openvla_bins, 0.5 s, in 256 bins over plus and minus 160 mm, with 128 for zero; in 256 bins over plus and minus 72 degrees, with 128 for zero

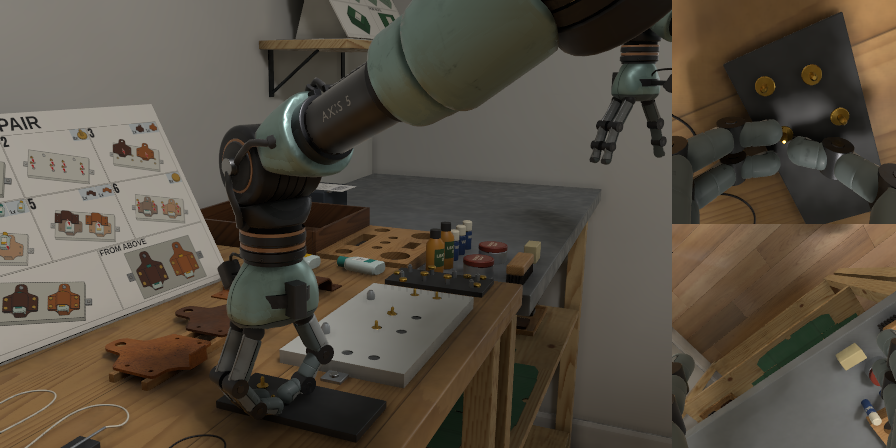R 502 -123 1193, 1 98 22, -87 11 -48, 126, tips 0 -75 146, 12 74 147, -12 74 147. L -56 174 666, 0 97 22, 78 -14 61, 3, tips 0 11 129, 12 -9 130, -12 -10 130. Base. Camera 326, 0 -97 -22

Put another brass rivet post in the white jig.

128 128 128 128 128 128 255 128 128 128 128 128 128 128 128 128 128 128 128 128 128 128 0 128 124 128 128 132 128 128 133 128 128 128 128
